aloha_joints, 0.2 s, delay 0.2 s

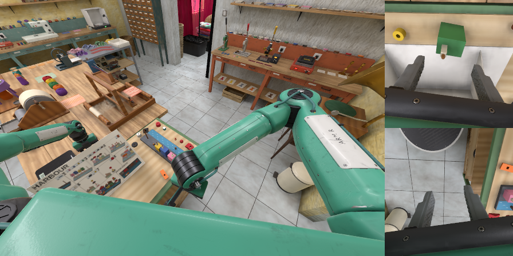R joints 86 4 -105 131 -103 82 -35, 262 41 329, 0 -1 -100, 29 96 -1, 46. L joints 58 71 -96 60 -70 66 32, 453 674 132, -16 -20 -97, 77 -63 1, 73. Torso joints 921. Base. Camera 131 14 858, 64 9 -76, 14 -99 0
[1.019, 1.244, -1.676, 1.049, -1.215, 1.147, 0.552, 0.66, 1.501, 0.074, -1.825, 2.286, -1.792, 1.426, -0.606, 0.41, 0.921, 0.000, 0.000, 0.000]

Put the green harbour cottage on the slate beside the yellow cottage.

[0.933, 1.158, -1.669, 0.929, -1.166, 1.091, 0.488, 0.66, 1.501, 0.074, -1.825, 2.285, -1.791, 1.426, -0.606, 0.41, 0.921, 0.000, 0.000, 0.000]
